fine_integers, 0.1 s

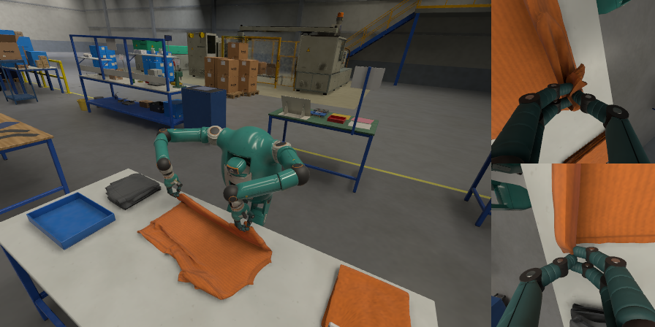R 366 -279 88, -29 3 -96, 95 -7 -29, 0, tips 0 -3 141, 12 7 145, -12 1 143. L 426 248 141, -35 16 -92, -84 39 39, 0, tips 0 7 142, 12 -7 144, -12 -7 145. Base. Camera 1189 656 909, -78 -44 -45, -52 86 5
36551,-27914,8817,-21350,-19721,2859,0,0,-265,14066,1152,719,14485,-1151,70,14257,42557,24770,14095,15516,-24347,-4918,0,0,666,14233,1151,-735,14415,-1151,-668,14500,0,0,0

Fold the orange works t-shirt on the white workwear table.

38036,-28011,8019,-21281,-19639,2998,0,0,1538,12917,1151,-1298,13458,-1152,-1163,13512,45269,24596,12267,15823,-24288,-4669,11,0,-1538,12892,1151,1006,13508,-1151,1293,13482,-4,13,1
